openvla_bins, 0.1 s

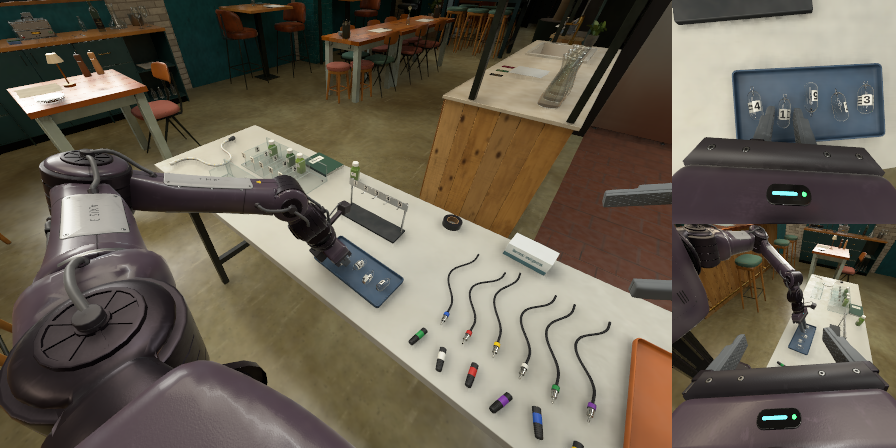R 313 15 291, -85 3 53, 33 -76 57, 110. L 16 92 748, 36 46 81, 61 54 -58, 26. Camera 607, 0 -73 -68

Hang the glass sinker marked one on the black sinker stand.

128 128 128 128 128 128 255 128 129 129 128 128 128 61
